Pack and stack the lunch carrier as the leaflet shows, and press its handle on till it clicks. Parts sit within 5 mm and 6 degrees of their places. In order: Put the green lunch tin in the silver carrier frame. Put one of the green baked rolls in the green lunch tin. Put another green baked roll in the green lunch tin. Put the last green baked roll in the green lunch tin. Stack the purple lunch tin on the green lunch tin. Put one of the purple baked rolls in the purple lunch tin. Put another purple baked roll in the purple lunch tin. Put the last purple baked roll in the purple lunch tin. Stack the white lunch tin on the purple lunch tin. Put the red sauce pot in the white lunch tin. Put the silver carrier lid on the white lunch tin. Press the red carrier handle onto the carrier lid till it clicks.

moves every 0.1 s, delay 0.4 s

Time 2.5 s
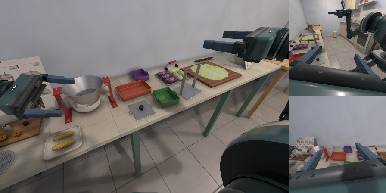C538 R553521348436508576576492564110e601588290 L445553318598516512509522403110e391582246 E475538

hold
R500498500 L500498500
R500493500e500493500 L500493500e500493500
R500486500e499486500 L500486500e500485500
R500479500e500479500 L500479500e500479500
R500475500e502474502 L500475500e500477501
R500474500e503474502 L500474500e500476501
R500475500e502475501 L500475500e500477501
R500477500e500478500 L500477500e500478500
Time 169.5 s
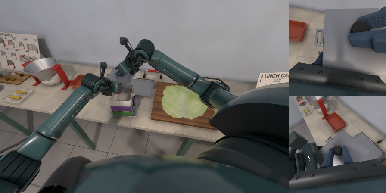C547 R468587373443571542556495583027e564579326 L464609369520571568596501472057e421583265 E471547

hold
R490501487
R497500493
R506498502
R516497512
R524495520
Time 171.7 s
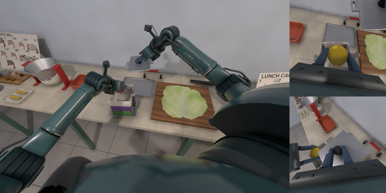C547 R491583393440571537553500585027e576571326 L467609371521571568596500471056e424582266 E471547

L500505500
hold
hold
L500501500
L500503500
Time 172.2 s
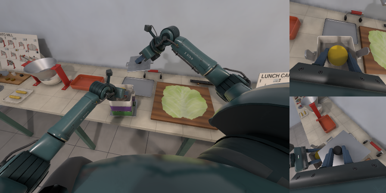C547 R491583393440571537553500585027e576571326 L468620371521571567595500470056e426585265 E471547

L500505500
L500505500
L500505500
L500506500
L500506500
L500505500
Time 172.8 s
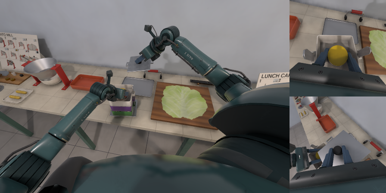C547 R491583393440571537553500585027e576571326 L468621371521571567595500470056e426585265 E471547

L500504500
L500505499
L500500500
hold
hold
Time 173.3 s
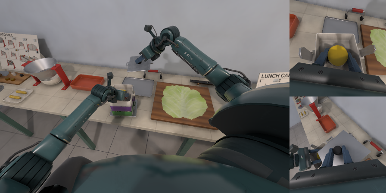C547 R491583393440571537553500585027e576571326 L468624371521570568595500470056e427586265 E471547

hold
hold
hold
L499500500500500500512
hold
hold
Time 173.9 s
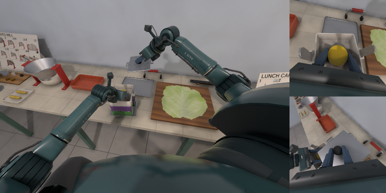C547 R491583393440571537553500585027e576571326 L468624371521571568595500470056e427585265 E471547

hold
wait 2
L499486494
L497472488
L492460481500499500500
R499500498 L489457475499498500500
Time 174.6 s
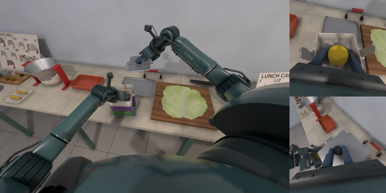C547 R491583393440571537553500585027e576571326 L468624371521571568595500470068e427585265 E471547

R493503489499500501500 L486456469499497500500
R486507477499500502500 L484458466500497500500
R479512466499500503500 L482458465500497500500
R474514459498499504500 L480459465500496500500
R472515456497499505500 L476462464500495500500
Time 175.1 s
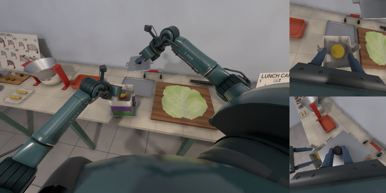C547 R490583393440571537553501585027e576571326 L464607362520571568596500472068e418585262 E471547

R472516455497499505500 L471466464499495500500
R473515455498499504500 L465472464499495500500
R473515455498499504500 L460479465500494500500
R473515456497499504500 L455487467500493500500e474499468
R473514458497499504500 L451492469499493500500e475499464
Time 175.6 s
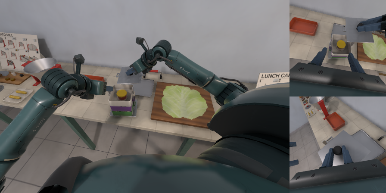C547 R477591371434567534552508585027e577579321 L452585342514571569598500480068e402582252 E471547

R478511466498499504500 L449497470499493500500
R485508475 L448499471500493500500
R492504486 L449500471500493500500
L449500472500494500500
R500500500 L449501472499494500500
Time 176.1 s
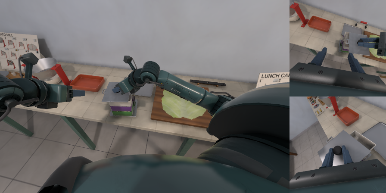C547 R464598350429564531550515585027e571589316 L428578325506571570600500492068e389580235 E471547

L449500472500493500500
L449500472500493500500
L451500472500493500500
L459500477500494500500
L470500484500496501500
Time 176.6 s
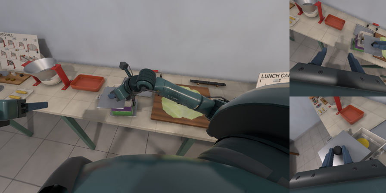C547 R461599346429563530550515585027e570591315 L402578310498571571600500503068e379575210 E471547

L484500492
L494500497
hold
hold
R502499510
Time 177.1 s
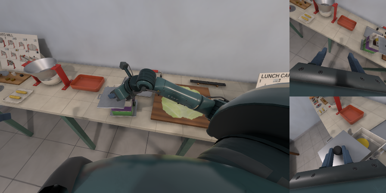C547 R462599346429563530550515585027e570591315 L383578300491571570599501512068e377568194 E471547

R503499521
R505500531500500501500
R506500535
R507499538
R506500536
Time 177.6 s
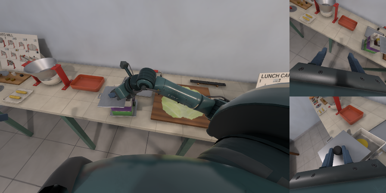C547 R462599350429563530550515585027e570589316 L383578300491571570599501512068e377568193 E471547

R504504527
R503507516500500500500
R501506507
hold
hold
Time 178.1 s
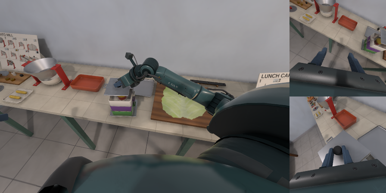C547 R465600368428563530550516585027e569586319 L383578300491571570599501512068e377568193 E471547

hold
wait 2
R501501499
R501503499
R501504499
R500505500
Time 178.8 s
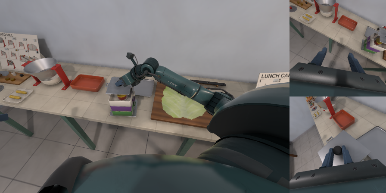C547 R465602370428563530550516585027e569586319 L383578300491571570599501512068e377568193 E471547

R500505500
R500505500
R500504500
R500504499
hold
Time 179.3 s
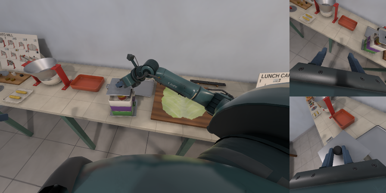C547 R465604369428563530550516585027e570586319 L383578300491571570599501512068e377568193 E471547

R500501500
hold
hold
R500511500
R500521500
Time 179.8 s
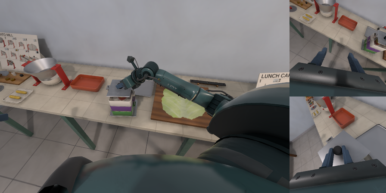C547 R465606369428563530550516585027e570587318 L383578300491571570599501512068e377568193 E471547

R500523499
R500515500500500500513
R501508500
hold
hold
hold
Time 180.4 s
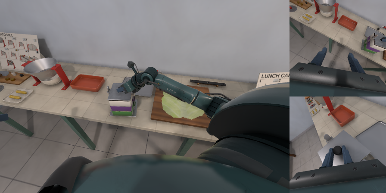C547 R465614369428563530549516585031e569589316 L383578300491571570599501512068e377568193 E471547

hold
R504491498
R509479496
R511467496
R509463496
R505467498
R502477499
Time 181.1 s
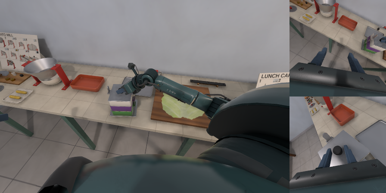C547 R466612369428563530550516585040e572588316 L383578300491571570599501512068e377568193 E471547

R500488500
R500496500
hold
hold
B502498500
